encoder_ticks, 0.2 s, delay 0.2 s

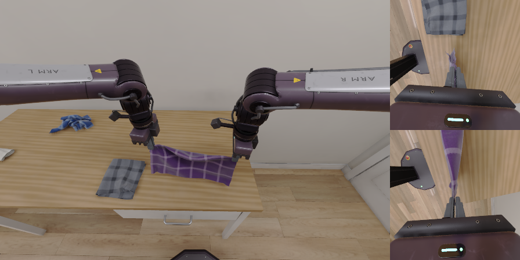R joints 121 37 -117 114 -73 20 -95, 437 -145 1035, 0 1 -100, 98 -18 0, 3. L joints 121 35 -120 104 -73 19 55, 490 168 1036, 3 1 -100, 98 -17 3, 3. Torso joints 763. Base. Head 0 45. Camera 138 0 1477, 70 0 -71, 0 -100 0
3428,2470,717,3348,1221,2271,963,3,3422,2445,683,3227,1220,2269,2679,3,763,0,0,2048,2047,2560

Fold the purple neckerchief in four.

3389,2422,790,3404,1228,2254,1267,4,3425,2413,630,3136,1268,2267,2440,4,765,0,0,2048,2048,2560
